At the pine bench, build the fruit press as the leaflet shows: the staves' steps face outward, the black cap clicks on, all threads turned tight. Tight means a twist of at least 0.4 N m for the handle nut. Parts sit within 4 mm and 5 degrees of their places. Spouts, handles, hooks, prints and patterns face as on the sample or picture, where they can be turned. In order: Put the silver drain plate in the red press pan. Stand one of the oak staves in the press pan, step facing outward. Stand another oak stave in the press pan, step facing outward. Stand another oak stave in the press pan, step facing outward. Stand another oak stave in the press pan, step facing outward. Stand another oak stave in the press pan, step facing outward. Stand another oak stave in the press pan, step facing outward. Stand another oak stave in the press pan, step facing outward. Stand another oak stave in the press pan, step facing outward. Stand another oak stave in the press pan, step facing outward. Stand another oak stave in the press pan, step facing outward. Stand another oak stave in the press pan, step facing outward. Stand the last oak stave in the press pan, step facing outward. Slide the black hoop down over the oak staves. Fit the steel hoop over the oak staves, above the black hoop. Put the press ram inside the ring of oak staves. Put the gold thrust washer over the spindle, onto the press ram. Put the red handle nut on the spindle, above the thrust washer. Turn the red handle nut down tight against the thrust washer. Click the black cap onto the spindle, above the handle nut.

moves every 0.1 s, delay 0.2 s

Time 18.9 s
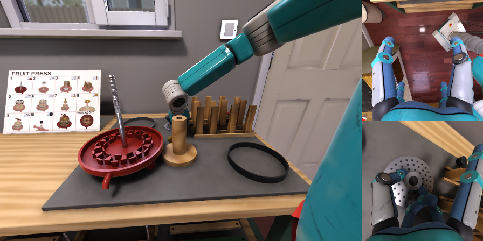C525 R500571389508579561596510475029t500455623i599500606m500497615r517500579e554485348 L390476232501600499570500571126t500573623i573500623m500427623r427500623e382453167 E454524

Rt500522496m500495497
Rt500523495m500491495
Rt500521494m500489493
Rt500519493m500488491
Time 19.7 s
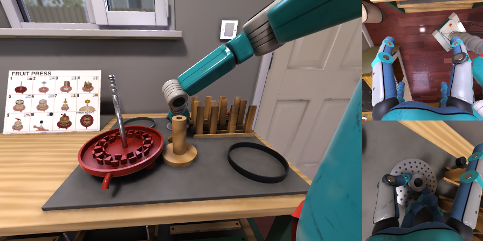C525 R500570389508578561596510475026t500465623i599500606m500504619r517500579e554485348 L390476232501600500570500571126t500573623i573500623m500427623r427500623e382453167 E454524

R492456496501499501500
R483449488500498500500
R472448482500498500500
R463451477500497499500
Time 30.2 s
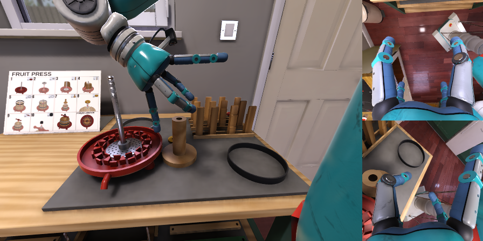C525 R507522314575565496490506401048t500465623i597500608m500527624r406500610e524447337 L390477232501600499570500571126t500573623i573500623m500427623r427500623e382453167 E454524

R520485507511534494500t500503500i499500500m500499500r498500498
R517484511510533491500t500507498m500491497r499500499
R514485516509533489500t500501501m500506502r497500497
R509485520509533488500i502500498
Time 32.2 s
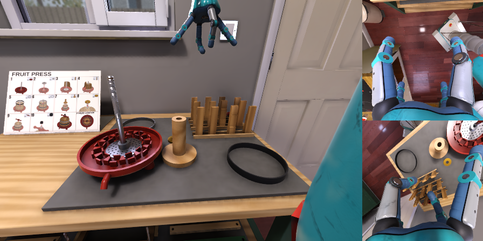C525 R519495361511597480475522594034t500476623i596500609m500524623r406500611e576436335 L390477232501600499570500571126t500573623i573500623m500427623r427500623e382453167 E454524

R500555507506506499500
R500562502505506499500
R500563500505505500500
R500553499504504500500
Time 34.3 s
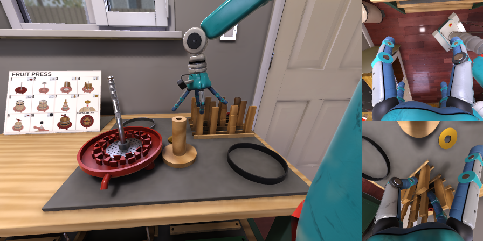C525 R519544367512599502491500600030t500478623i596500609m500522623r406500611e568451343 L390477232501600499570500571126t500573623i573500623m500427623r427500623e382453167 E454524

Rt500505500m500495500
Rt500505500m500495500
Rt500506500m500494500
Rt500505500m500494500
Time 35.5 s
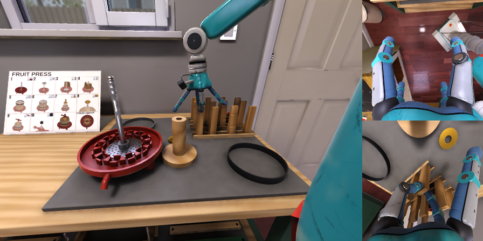C525 R519544367512599502491500600005t500492623i592500612m500511623r410500614e569451343 L390477232501600499570500571126t500573623i573500623m500427623r427500623e382453167 E454524

R495468499500498499500i494500504
R486461499500496499500
R470467500500491497500i498500501r502500501
R451480500500483495500i497500502
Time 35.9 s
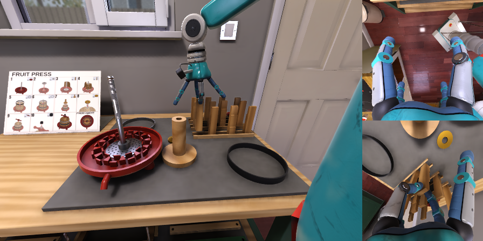C525 R517535367513599502489499599005t500492622i585500617m500511623r414500617e570448342 L390477232501600499570500571126t500573623i573500623m500427623r427500623e382453167 E454524

R439490499500478494500i496500502
R435494499500478494500t500519487i496500502r503500501
R436496496500479494500i498500501r504500502e431508493
R437496491499480494500i498500501r505500503e433509486
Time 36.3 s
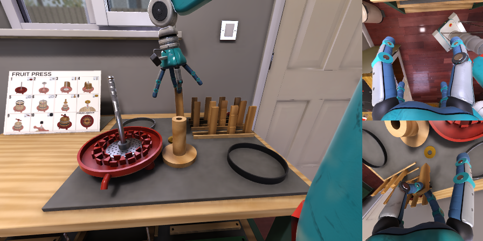C525 R495527367519598506463501593005t500492622i581500619m500511623r416500618e553446343 L390477232501600499570500571126t500573623i573500623m500427623r427500623e382453167 E454524

R438495484499480494500i497500501r505500503
R441496475499480494500
R444497469498480494500
R447496464497480494500i498500501r501500500
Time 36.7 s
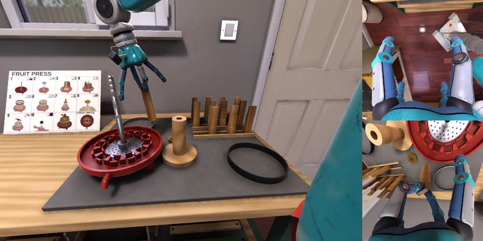C525 R467526362526596511437508578005t500492622i578500621m500511623r421500621e523451338 L390477232501600500570500571126t500573623i573500623m500427623r427500623e383453167 E454524

R451496463497482495500e451516462
R457497467498484496500
R463498472498486496500r502500500
R475507479498489497500
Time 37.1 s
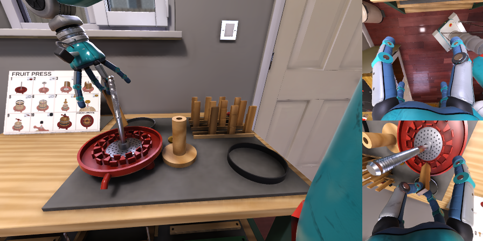C525 R444525348531594515419517557005t500492622i576500622m500511623r423500621e499459324 L390477232501600499570500571126t500573623i573500623m500427623r427500623e383453167 E454524

R488514487499493498500
R496510495
hold
hold
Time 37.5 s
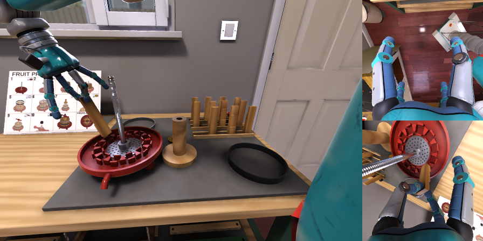C525 R435529340533593517413523544005t500492622i576500622m500511623r425500622e487469309 L390477232501600499570500571126t500573623i573500623m500427623r427500623e382453167 E454524

hold
hold
hold
R502502502502499501500
R503505504503498502500
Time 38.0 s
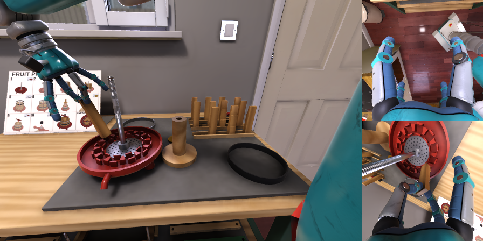C525 R435529340533593518413523544005t500492622i576500622m500511623r425500621e486470309 L390477232501600499570500571126t500573623i573500623m500427623r427500623e382453167 E454524

R502504503
R500502500
R499501498
R498499498500500501500
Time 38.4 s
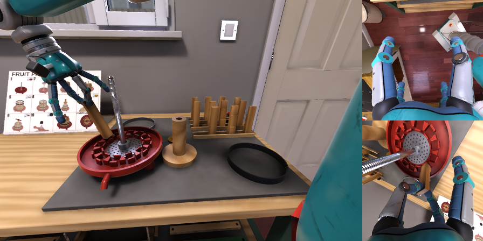C525 R435531341531593520412520543005t500492622i575500622m500511623r425500621e488469312 L390477232501600499570500571126t500573623i573500623m500427623r427500623e382453167 E454524

R499499498
R500499499500500502500
R504499501499500505500m500468475
R509498502498500508500
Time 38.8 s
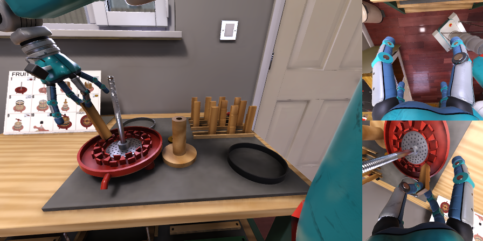C525 R434532341530593520412519543005t500492622i575500622m500511623r425500621e487469311 L390477232501600499570500571126t500573623i573500623m500427623r427500623e382453167 E454524

R513498503498500510500e527475530
R514499503498500511500
R514500503497500512500
R514501503497500511500
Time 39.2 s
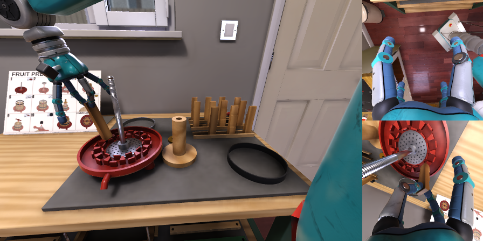C525 R437532342520596518410511542005t500492622i575500622m500511623r425500621e496462321 L390477232501600499570500571126t500573623i573500623m500427623r427500623e382453167 E454524

R511502502498500508500
R507503501499500505500
R504503500
R503503500
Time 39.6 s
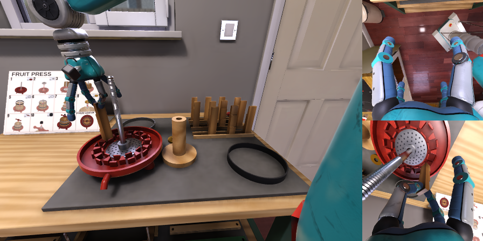C525 R442533343505599515409498542005t500492622i575500622m500511623r425500621e508456331 L390477232501600499570500571126t500573623i573500623m500427623r427500623e382453167 E454524

hold
R501500499
hold
hold
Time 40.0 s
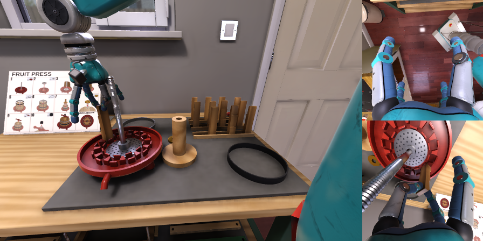C525 R443535343503599514409497542005t500492622i575500622m500511623r425500621e510456332 L390477232501600499570500571126t500573623i573500623m500427623r427500623e382453167 E454524

Rt500514491m500475483
Rt500505497m500490495
Rt500499500m500501500
Rt500498500m500502500
Rt500497500m500503500
Rt500496500m500504500
Rt500493500i510500495m500506500r490500495
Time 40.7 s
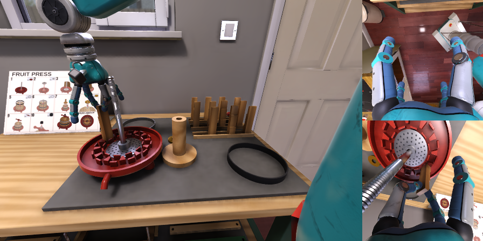C525 R443535343503599514409497542010t500490623i575500622m500513623r425500621e510456332 L390477232501600499570500571126t500573623i573500623m500427623r427500623e382453167 E454524

Ri512500494m500504500r487500493
Ri515500491m500502500r484500491
Ri512500491r489500493
R500496500r492500495
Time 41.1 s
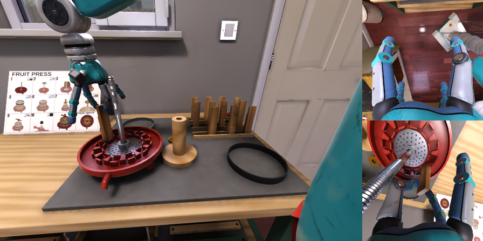C525 R443535343503599514409497542021t500483623i585500618m500518623r416500617e510456332 L390477232501600499570500571126t500573623i573500623m500427623r427500623e382453167 E454524

R499485500i506500495r494500495
R497474501i506500494
R494468503
R492465503i503500497e497488493
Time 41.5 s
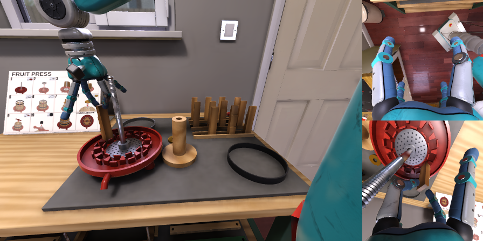C525 R443531343503599514409497542022t500482623i592500612m500518623r406500610e510455332 L390477232501600499570500571126t500573623i573500623m500427623r427500623e382453167 E454524

R497459502500499500500i503500497e501481493
R506454501500497500500e509478498
R519467502500490499500e520480505
R530485504500482498500
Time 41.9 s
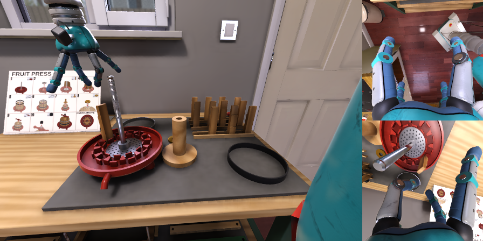C525 R441515345503599514409497541022t500482623i594500611m500518623r404500609e510449329 L390477232501600499570500571126t500573623i573500623m500427623r427500623e383453167 E454524

R539500506500474496500
R545508507500468496500
R549514507499466495500
R552516507498466495500e547502515
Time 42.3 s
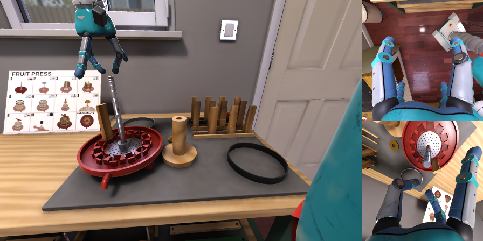C525 R455510347502599515401501511022t500482623i594500611m500518623r404500609e522442334 L390477232501600499570500571126t500573623i573500623m500427623r427500623e382453167 E454524

R552517510498466495500
R550516514498467495500
R548517519497466494500
R544517524496466494500
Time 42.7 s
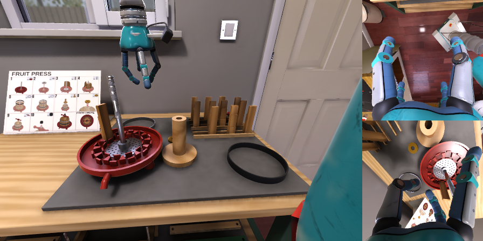C525 R477518351502599514409507460022t500482623i594500611m500518623r404500609e543444341 L390477232501600499570500571126t500573623i573500623m500427623r427500623e382453167 E454524

R541517529496466494500e529510503
R539517534496466494500e523510502
R538516537495467494500e519512502
R537517538494467494500e514513502
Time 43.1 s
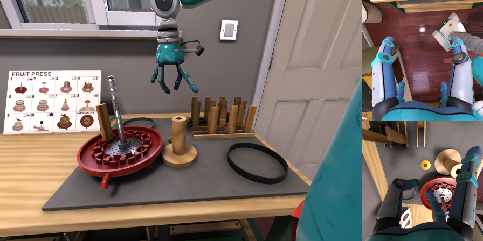C525 R496526362505599509441510420022t500482623i594500611m500518623r404500609e560449344 L390477232501600500570500571126t500573623i573500623m500427623r427500623e382453167 E454524

R536516537493467495500e510513502
R533516534493469496500e506512502
R525516526495476497500e501512503
R515517516497485498500
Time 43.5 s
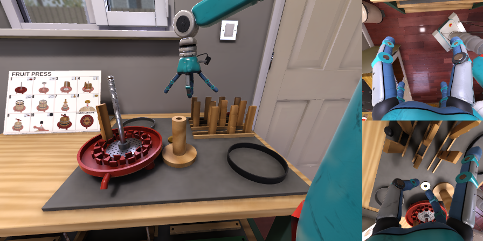C525 R512534379510599503486504401022t500482623i594500611m500518623r404500609e566454345 L390477232501600499570500571126t500573623i573500623m500427623r427500623e382453167 E454524

R506518506499493499500
R502517501
R501510500
R501503500500500500500
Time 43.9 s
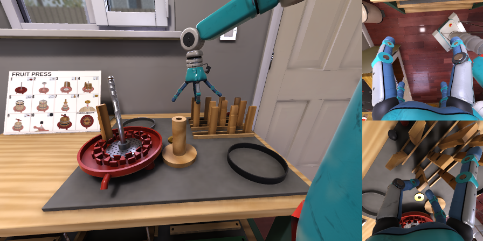C525 R518542385512599500505500400022t500482623i594500611m500518623r404500609e566460346 L390477232501600500570500571126t500573623i573500623m500427623r427500623e382453167 E454524

hold
hold
R500498499t500503500i503500497m500495500
Rt500504500
Rm500494500
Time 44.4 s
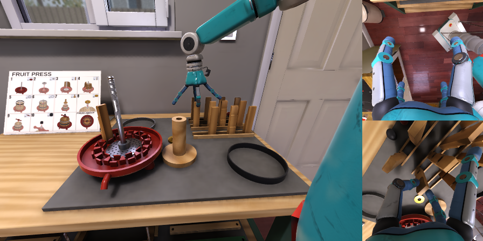C525 R518544385513599500505500400022t500482623i594500611m500518623r404500609e565461346 L390477232501600499570500571126t500573623i573500623m500427623r427500623e382453167 E454524

Rt500504500m500494499
Rt500504500i503500497m500494499
Rt500504501m500494500
Rt500501500m500499500
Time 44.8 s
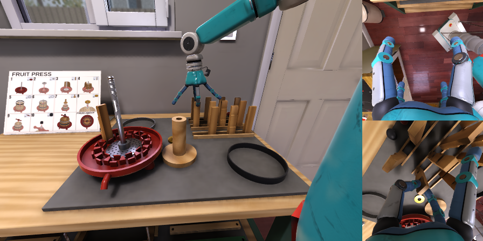C525 R518544385513599500505500400012t500486623i593500611m500512623r404500609e565461346 L390477232501600499570500571126t500573623i573500623m500427623r427500623e382453167 E454524

Rt500508495i502500498m500487492r502500502
Rt500516489i499500500m500476483r504500503
Rt500521485i497500502m500471476r505500504
R501497499i496500503m500472478r505500504
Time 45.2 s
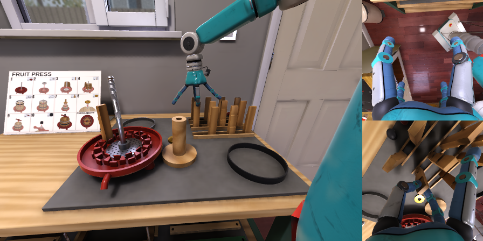C525 R518544385512599500505500400008t500488623i593500612m500510624r404500609e565461346 L390477232501600499570500571126t500573623i573500623m500427623r427500623e382453167 E454524

R501486499i497500502r505500504
R498475499i498500501m500472478r505500504
R488472494499497500500r506500504
R475474489497494500500i501500499r506500504
